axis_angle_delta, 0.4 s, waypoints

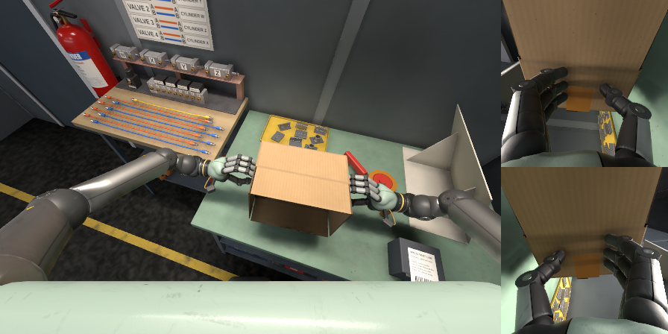R 425 -299 180, 24 97 0, 4 -1 100, 59, tips 0 -40 145, 23 37 146, 0 37 146, -23 39 147. L 488 -4 182, -19 -98 2, -5 -1 -100, 49, tips 0 33 144, 23 -33 146, 0 -33 146, -23 -35 146. Base. Head 0 55. Camera 127 -2 748, 57 0 -82, 0 -100 0

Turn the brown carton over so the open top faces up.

right position: 0.0 0.4 0.1; rotation: 0.22 0.86 -0.47 28.9; gripper: 5.5; thumb: 0.0 0.4 0.0; index: 0.0 0.0 0.2; middle: 0.0 0.0 0.0; ring: 0.0 -0.1 0.0
left position: -0.1 -0.7 0.1; rotation: 0.21 0.88 0.44 28.5; gripper: 5.4; thumb: 0.0 0.3 0.1; index: 0.0 -0.2 0.0; middle: 0.0 -0.3 0.0; ring: 0.0 -0.1 0.0
base: 0.0 0.0 0.0
head: 0.2 0.3
